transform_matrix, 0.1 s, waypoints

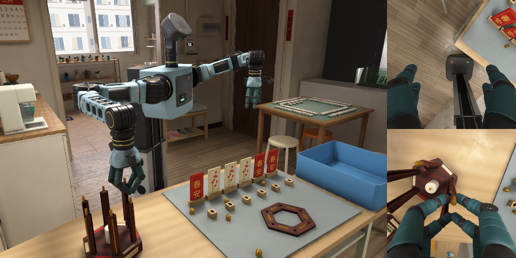R 208 -643 186, 0 0 -100, 47 88 0, 7, tips 18 -11 130, 19 12 130, -19 5 128, -19 -5 128. L 430 129 291, 0 0 -100, 0 -100 0, 112, tips 19 66 131, 19 -66 131, -19 -66 131, -19 66 131. Base. Camera 677 -1262 620, -36 88 -32, 93 37 -1
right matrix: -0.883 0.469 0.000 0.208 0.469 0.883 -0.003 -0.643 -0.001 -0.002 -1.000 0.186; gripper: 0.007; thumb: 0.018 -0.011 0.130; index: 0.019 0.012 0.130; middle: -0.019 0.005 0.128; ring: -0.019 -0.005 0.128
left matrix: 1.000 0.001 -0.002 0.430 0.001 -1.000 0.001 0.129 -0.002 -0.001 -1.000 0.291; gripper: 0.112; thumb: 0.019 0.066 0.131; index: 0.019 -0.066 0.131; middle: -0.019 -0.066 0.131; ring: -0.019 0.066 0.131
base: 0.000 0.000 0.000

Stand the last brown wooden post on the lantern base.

right matrix: -0.883 0.469 0.000 0.210 0.469 0.883 -0.003 -0.640 -0.001 -0.003 -1.000 0.186; gripper: 0.000; thumb: 0.019 0.008 0.121; index: 0.019 -0.017 0.113; middle: -0.019 -0.015 0.116; ring: -0.019 0.016 0.115
left matrix: 1.000 0.001 -0.001 0.430 0.001 -1.000 0.000 0.129 -0.001 0.000 -1.000 0.291
